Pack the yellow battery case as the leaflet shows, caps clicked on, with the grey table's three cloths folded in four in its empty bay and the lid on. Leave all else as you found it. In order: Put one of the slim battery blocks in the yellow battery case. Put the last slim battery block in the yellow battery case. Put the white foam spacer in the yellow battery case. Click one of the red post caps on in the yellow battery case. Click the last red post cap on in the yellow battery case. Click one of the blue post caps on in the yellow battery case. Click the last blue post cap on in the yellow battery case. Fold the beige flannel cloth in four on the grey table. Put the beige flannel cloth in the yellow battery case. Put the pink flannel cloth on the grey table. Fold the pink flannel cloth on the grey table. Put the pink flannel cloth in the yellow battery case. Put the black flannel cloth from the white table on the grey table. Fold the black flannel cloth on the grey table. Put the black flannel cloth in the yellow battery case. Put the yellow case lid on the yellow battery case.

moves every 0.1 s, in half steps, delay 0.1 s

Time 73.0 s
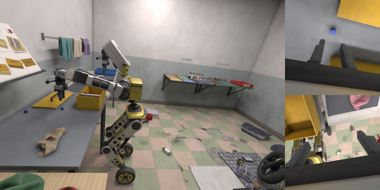C521 R406579608500600500487500599110e444558660 L352620492501600500491500600036e410556449

L496544499
L500530500
L502518501e500500500
L502508501
hold
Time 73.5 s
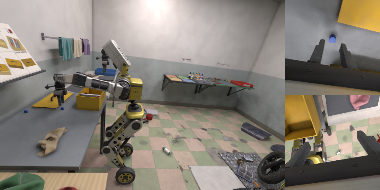C521 R406579608500600500487500599110e444558660 L351629491500600500491500600036e408561450

hold
L500504500
L500508500
L500516500
L500522500500500500497
L500530500
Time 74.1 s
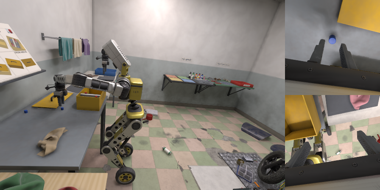C521 R406579608500600500487500599110e444558660 L351631492500600500491500600036e408562450

L500534500
L501532498
L501526498
L500518500
L500512500
